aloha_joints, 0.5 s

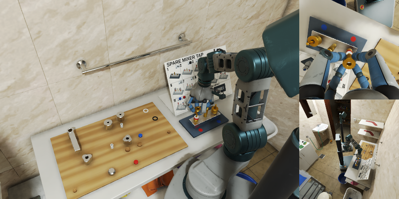R joints 113 -67 7 123 0 50 -80, 212 -376 127, 0 0 -100, 82 57 0, 28, tips 0 -23 157, 23 0 157, 0 24 157, -24 0 157. Torso joints 595. Base. Camera 55 463 916, 34 -66 -67, -88 -47 2
[1.970, -1.175, 0.119, 2.142, 0.004, 0.879, -1.402, 0.17, 0.000, -0.023, 0.157, 0.023, 0.000, 0.157, 0.000, 0.024, 0.157, -0.024, 0.000, 0.157, 0.595, 0.000, 0.000, 0.000]

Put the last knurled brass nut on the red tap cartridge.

[1.967, -1.171, 0.160, 2.168, 0.003, 0.811, -1.403, 0.08, 0.000, -0.009, 0.151, 0.000, 0.000, 0.145, 0.000, 0.002, 0.145, -0.004, 0.000, 0.146, 0.595, 0.000, 0.000, 0.000]
